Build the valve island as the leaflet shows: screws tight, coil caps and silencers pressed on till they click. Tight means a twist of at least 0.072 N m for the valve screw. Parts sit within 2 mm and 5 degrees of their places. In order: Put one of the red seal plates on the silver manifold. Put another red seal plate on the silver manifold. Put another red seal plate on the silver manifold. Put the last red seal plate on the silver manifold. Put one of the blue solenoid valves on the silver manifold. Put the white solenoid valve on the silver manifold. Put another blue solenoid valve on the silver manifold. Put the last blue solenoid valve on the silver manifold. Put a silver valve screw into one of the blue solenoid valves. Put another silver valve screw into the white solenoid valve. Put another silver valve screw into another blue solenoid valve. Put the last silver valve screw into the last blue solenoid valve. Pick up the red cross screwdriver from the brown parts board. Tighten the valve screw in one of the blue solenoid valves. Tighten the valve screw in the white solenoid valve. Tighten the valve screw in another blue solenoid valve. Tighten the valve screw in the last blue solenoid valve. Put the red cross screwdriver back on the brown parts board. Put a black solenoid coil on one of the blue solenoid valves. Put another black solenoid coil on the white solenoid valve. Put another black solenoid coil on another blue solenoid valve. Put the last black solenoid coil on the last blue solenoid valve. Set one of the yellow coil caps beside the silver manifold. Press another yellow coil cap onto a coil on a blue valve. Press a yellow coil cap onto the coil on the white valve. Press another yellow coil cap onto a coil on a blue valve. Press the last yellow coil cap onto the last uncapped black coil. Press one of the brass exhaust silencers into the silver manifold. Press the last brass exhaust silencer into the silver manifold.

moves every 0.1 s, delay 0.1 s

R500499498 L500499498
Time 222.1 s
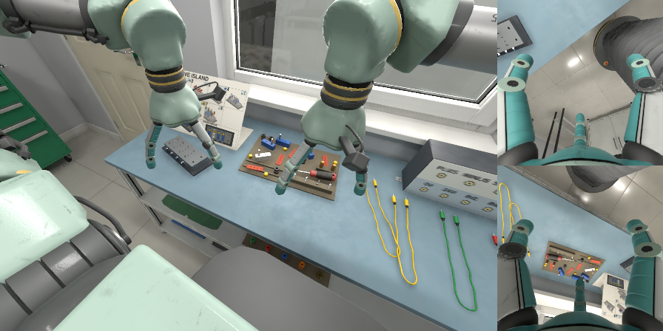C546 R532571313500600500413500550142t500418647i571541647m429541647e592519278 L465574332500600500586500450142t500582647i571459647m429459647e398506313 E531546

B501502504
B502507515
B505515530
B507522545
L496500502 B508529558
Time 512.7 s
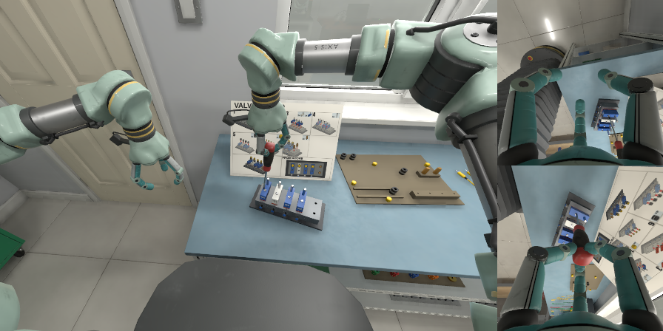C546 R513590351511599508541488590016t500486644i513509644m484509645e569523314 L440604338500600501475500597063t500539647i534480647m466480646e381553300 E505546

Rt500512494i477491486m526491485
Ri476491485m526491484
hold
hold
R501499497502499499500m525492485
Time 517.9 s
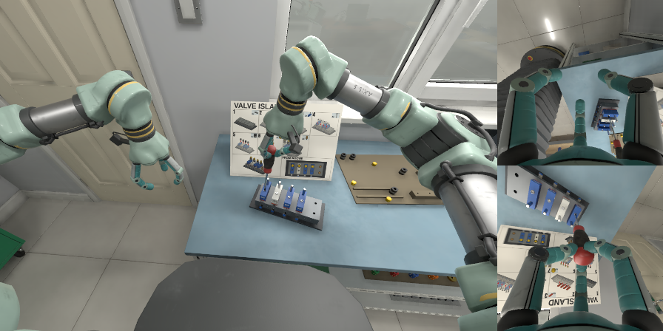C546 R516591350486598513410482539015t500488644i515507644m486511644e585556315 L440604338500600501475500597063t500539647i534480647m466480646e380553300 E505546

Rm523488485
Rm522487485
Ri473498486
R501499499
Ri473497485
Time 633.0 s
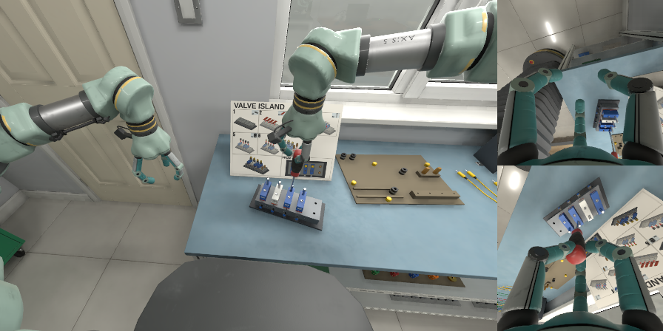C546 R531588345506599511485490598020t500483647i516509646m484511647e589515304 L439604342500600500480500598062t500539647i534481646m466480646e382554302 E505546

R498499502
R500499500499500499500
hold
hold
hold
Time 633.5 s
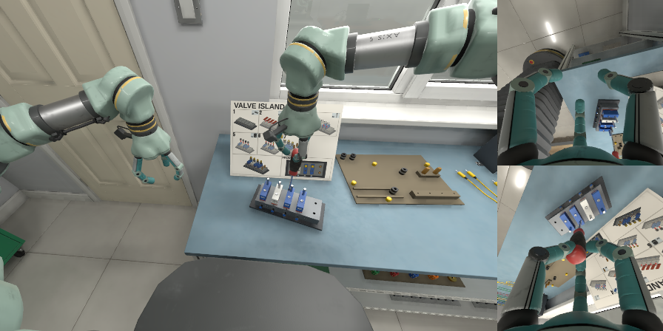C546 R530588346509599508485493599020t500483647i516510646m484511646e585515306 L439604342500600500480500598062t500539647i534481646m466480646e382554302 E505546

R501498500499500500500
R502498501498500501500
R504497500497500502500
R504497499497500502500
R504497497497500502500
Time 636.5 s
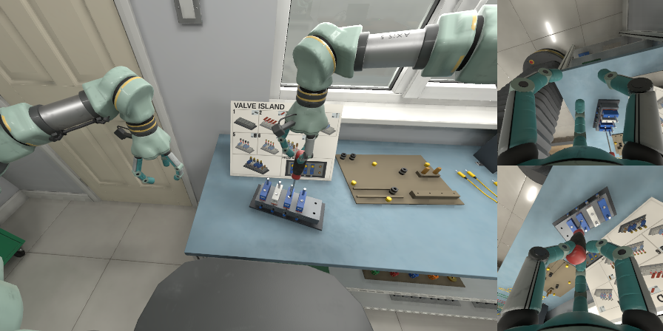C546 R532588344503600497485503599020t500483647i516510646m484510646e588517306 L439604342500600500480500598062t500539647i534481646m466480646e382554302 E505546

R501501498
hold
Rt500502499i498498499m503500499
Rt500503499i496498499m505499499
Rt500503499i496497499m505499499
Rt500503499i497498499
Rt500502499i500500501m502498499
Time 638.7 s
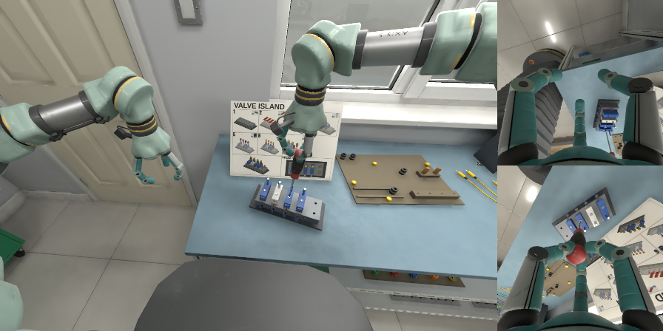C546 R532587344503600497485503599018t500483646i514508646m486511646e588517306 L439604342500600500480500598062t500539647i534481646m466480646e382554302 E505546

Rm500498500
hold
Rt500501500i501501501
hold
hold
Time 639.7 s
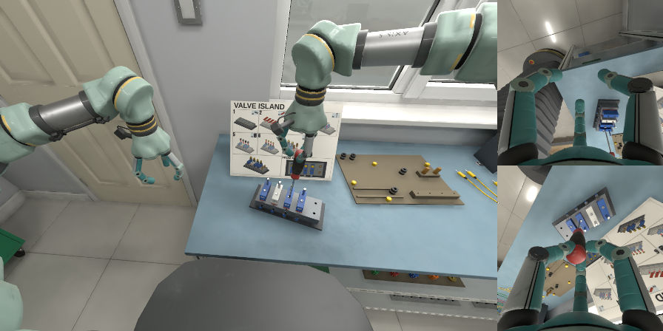C546 R532588345503600497485503599020t500483647i516509647m484511647e588517306 L439604342500600500480500598062t500539647i534481646m466480646e382554302 E505546

hold
hold
hold
hold
hold
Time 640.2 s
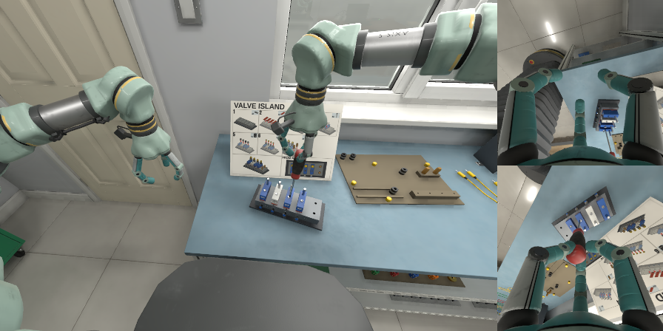C546 R532588345503600497485503599020t500483647i516509647m484511647e588517306 L439604342500600500480500598062t500539647i534481646m466480646e382554302 E505546

hold
R501498499
R501498500
hold
R500499500
R500499500
hold
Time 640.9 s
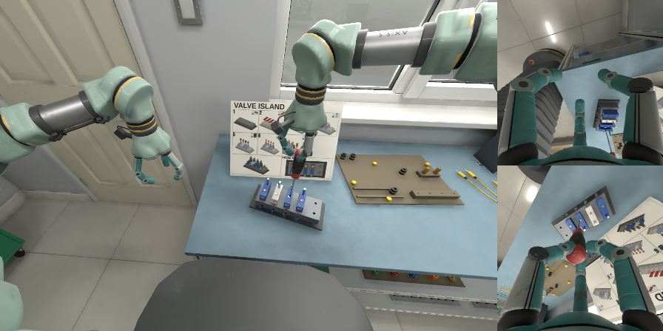C546 R532587345503600497485503599020t500483647i516509647m484511647e587517306 L439604342500600500480500598062t500539647i534481646m466480646e382554302 E505546

hold
hold
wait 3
R501499499
R502500499
R502501499
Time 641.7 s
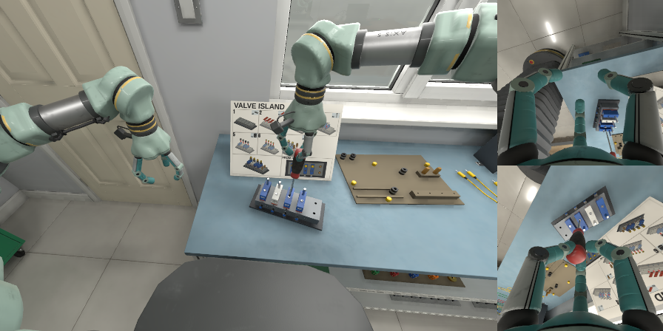C546 R532588346503600497485503599020t500483647i516509647m484511647e587517306 L439604342500600500480500598062t500539647i534481646m466480646e382554302 E505546

R502501499
R501501499
R501501498
hold
R501500498
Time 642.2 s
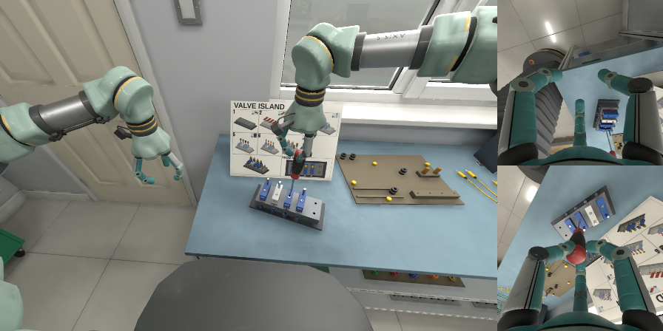C546 R532589346503600497485503599020t500483647i516509647m484511647e587518306 L439604342500600500480500598062t500539647i534481646m466480646e382554302 E505546

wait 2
R499500500
R498500500
R497499500
R497499500
R496499500
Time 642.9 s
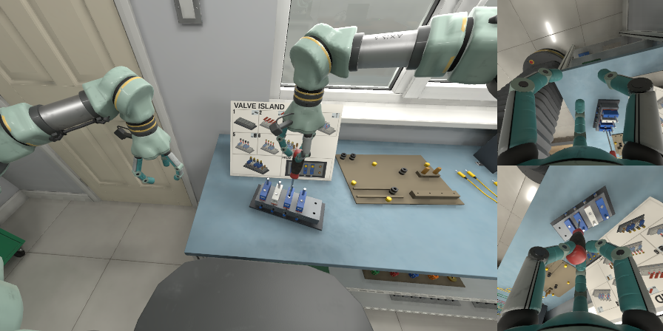C546 R531589346503600497485503599020t500484647i516509647m484511647e587518307 L439604342500600500480500598062t500539647i534481646m466480646e382554302 E505546

R496499500
R498499500
hold
hold
hold
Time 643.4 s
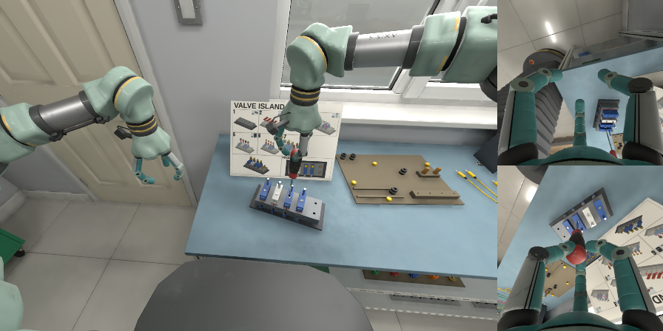C546 R530589347503600497485503599020t500483647i516509647m484511647e585518307 L439604342500600500480500598062t500539647i534481646m466480646e382554302 E505546

R501500498
R502501498501500500500m501500500
R503503497t500498500i501501500m499501500
R505504497501500501500t500496500i503502500m497502500
R506505496t500495500i504502500m495502500
R506505496501500501500t500493500i505502500m494503500
R505506495501500501500t500495500i503502500m493503501
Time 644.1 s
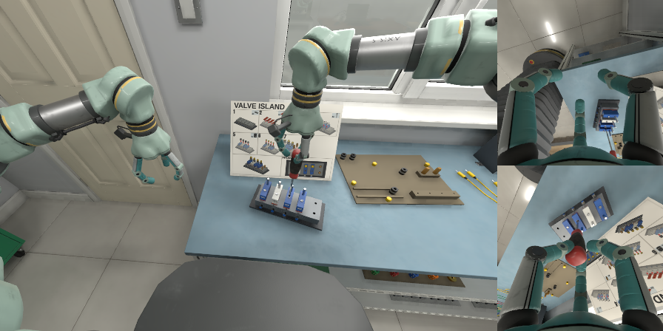C546 R531590346502600499485502599024t500480647i518511647m484511646e587518307 L439604342500600500480500598062t500539647i534481646m466480646e382554302 E505546

R505507496m492502502
R506508496500500501500m492502503
R506509496500500501500m492502504
R506511495t500501500m492503505
R505512495m492504505
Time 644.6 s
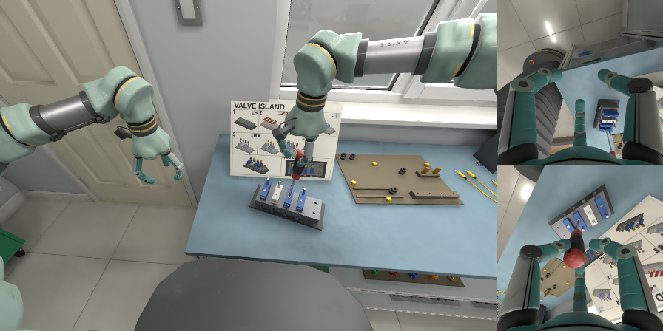C546 R533590346501600501485499599031t500475647i521512647m480511643e590519306 L439604342500600500480500598062t500539647i534481646m466480646e382554303 E505546

R504512496499500502500m492505506
R500499501500500500500m491506506
R499499501m491507507
Rm492506506
hold
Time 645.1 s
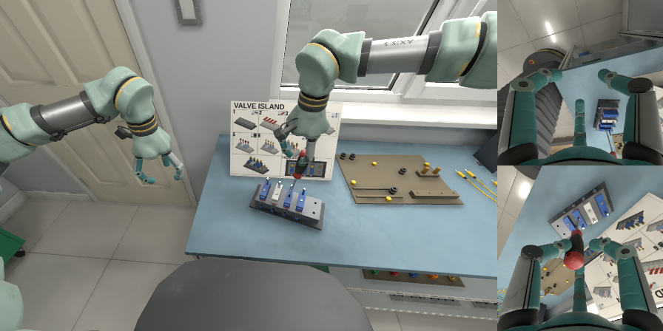C546 R533590346502600503485497599035t500476647i521512647m474514648e590518306 L439604343500600500480500598062t500539647i534481646m466480646e382554303 E505546

Rm499502502
Rm506497498
Rm507496497
Rm506496497
hold
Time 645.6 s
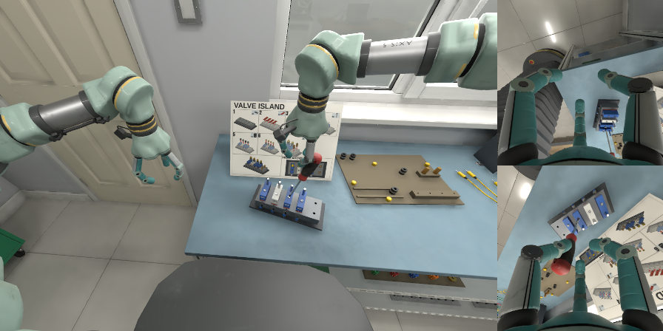C546 R533591345502600502485498599035t500476647i521512647m476514649e590519306 L439604342500600500480500598062t500539647i534481646m466480646e382554302 E505546

Rm502499499
R499496499
R495490500
R491482501
R491475501
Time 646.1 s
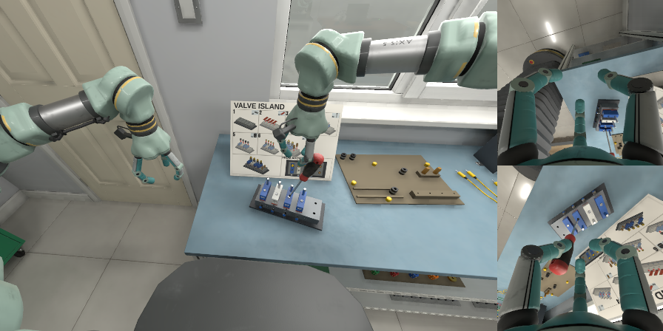C546 R533590345501600502485498599032t500476647i521512647m479512647e590518305 L439604342500600500480500598062t500539647i534481646m466480646e382554302 E505546

R494470501
R499469499
R502473498
R503483498
hold
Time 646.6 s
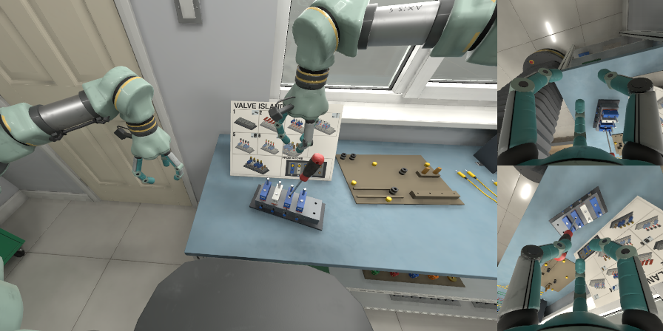C546 R530578346502600502485498599032t500476647i521512647m479512647e587511304 L439604342500600500480500598062t500539647i534481646m466480646e382554302 E505546

hold
hold
hold
R512501495500500505500t500497500i502501500m498501500
R525503493501500510500t500489500i509505500m491505500
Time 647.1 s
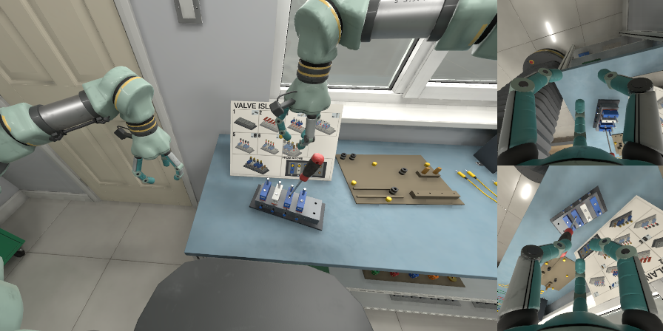C546 R530576346501600502485498599032t500476647i521513647m479512647e586511303 L439604342500600500480500598062t500539647i534481646m466480646e382554302 E505546

R537506491501500514500i509505500
R541507490501500515500
R538506491501500514500
R530505492501500512500
R517502495500500508500
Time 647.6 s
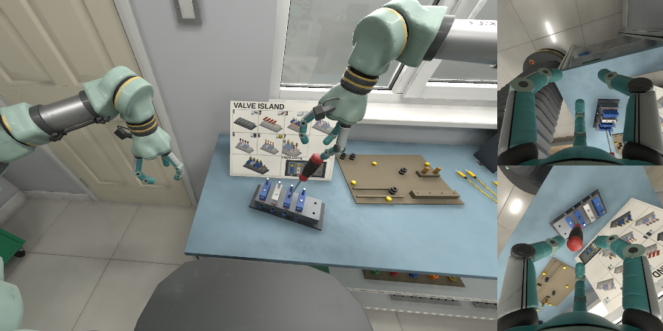C546 R545579343481598503486494599053t500465647i530518647m470517647e607519295 L439604342499600500480500598062t500539647i534481646m466480646e382554302 E505546

R507500497
hold
hold
hold
hold
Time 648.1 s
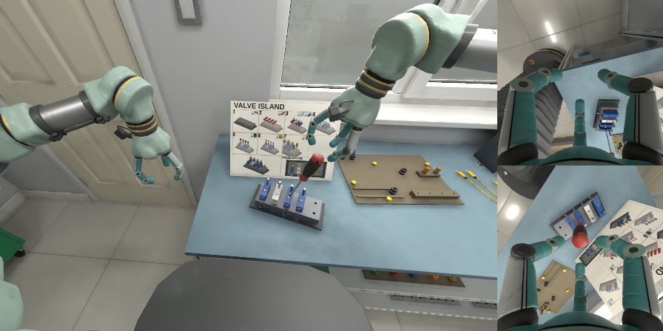C546 R548579342476597503486493599053t500465647i530518647m470517647e614523291 L439604342500600500480500598062t500539647i534481646m466480646e382554302 E505546

hold
hold
hold
R499499499
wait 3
R499508500
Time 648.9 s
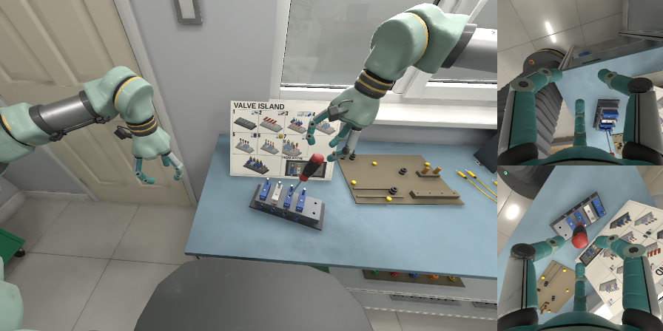C546 R547579342476597503486493599053t500465647i530518647m470517647e613523292 L439604342500600500480500598062t500539647i534481646m466480646e382554302 E505546

R498516501
R496522501
R496521500
R495520500500500500500
R495520499
